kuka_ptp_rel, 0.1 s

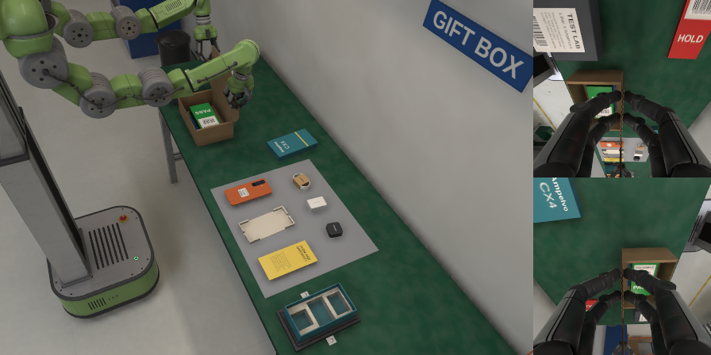R joints 0 36 38 33 148 134 -45, 655 -127 206, -1 29 -96, -100 1 1, 0, tips 18 -8 147, 18 9 147, -18 8 147, -18 -8 147. L joints 5 40 33 32 147 136 -53, 661 178 206, -2 -29 -96, 100 -3 -1, 0, tips 18 8 147, 18 -8 148, -18 -8 148, -18 8 148. Torso joints 761. Base. Camera 158 -1273 1133, 34 59 -73, 90 -44 5

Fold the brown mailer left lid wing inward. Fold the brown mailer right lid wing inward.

R: PTP_REL {A1 0.03, A2 -1.49, A3 0.82, A4 1.52, A5 0.07, A6 0.15, A7 1.79}
R: GRIP(0.0)
R: SET_thumb({thumb_x 0.0, thumb_y 2.8, thumb_z -1.7})
R: SET_index({index_x 0.0, index_y -7.9, index_z -3.2})
R: SET_middle({middle_x 0.0, middle_y -7.5, middle_z -3.2})
R: SET_ring({ring_x 0.0, ring_y 8.2, ring_z -3.2})
L: PTP_REL {A1 0.07, A2 -1.86, A3 1.24, A4 1.62, A5 -0.08, A6 0.34, A7 1.36}
L: SET_thumb({thumb_x 0.0, thumb_y -5.1, thumb_z -2.3})
L: SET_index({index_x 0.0, index_y 7.3, index_z -3.7})
L: SET_middle({middle_x 0.0, middle_y 7.6, middle_z -3.7})
L: SET_ring({ring_x 0.0, ring_y -7.3, ring_z -3.8})
